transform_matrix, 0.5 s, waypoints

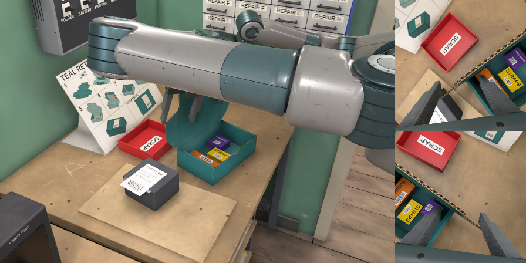R 698 -78 186, 30 5 -95, 59 -80 15, 80. L 663 144 185, 30 5 -95, -32 -93 -15, 80. Base. Camera -111 738 794, 63 -54 -56, -65 -76 2
right matrix: 0.750 0.588 0.304 0.698 0.604 -0.795 0.047 -0.078 0.270 0.148 -0.951 0.186; gripper: 0.080
left matrix: 0.896 -0.325 0.303 0.663 -0.355 -0.934 0.048 0.144 0.268 -0.150 -0.952 0.185; gripper: 0.080
base: 0.000 0.000 0.000

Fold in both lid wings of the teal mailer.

right matrix: 0.943 0.124 0.307 0.677 0.116 -0.992 0.046 -0.079 0.311 -0.008 -0.950 0.182; gripper: 0.063
left matrix: 0.936 0.177 0.304 0.644 0.171 -0.984 0.046 0.136 0.308 0.008 -0.951 0.181; gripper: 0.063
base: 0.000 0.000 -0.001
